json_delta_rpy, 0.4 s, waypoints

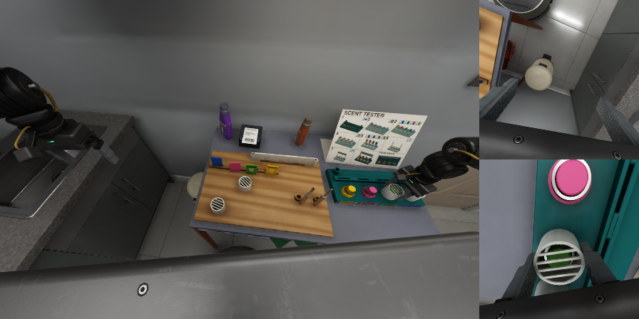R 356 -692 68, 0 0 -100, 97 24 0, 57. L 414 395 337, 0 0 -100, 4 100 0, 110. Base. Camera 122 -5 712, 57 -4 -82, -8 -100 0

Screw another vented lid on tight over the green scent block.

{"right": {"position": {"x": 0.1, "y": -0.1, "z": -1.0}, "grip": 0.65}, "left": {"position": {"x": 0.3, "y": -0.3, "z": 0.0}}}
